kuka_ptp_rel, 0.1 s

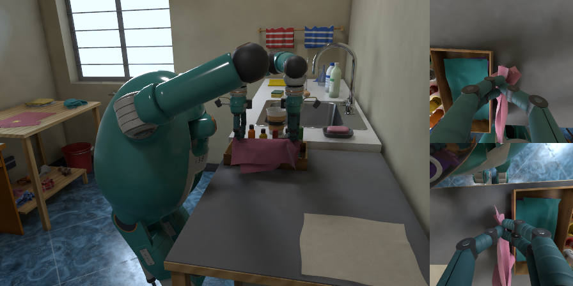R joints 129 26 -79 115 111 -77 22, 250 89 133, -1 0 -100, -5 100 0, 0, tips 0 -2 143, 12 9 144, -12 6 146. L joints 107 56 -71 109 -78 93 -10, 434 104 137, 1 1 -100, 5 -100 -1, 0, tips 0 5 143, 12 -2 147, -12 -8 143. Torso joints 453. Base. Camera 516 -1000 524, -29 89 -35, 95 30 -4

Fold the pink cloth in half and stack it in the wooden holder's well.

R: PTP_REL {A1 -0.08, A2 -0.64, A3 -0.21, A4 -0.35, A5 -0.32, A6 0.20, A7 0.21}
R: GRIP(0.4)
L: PTP_REL {A1 -0.45, A2 0.45, A3 -0.06, A4 0.59, A5 -0.29, A6 -0.28, A7 0.00}
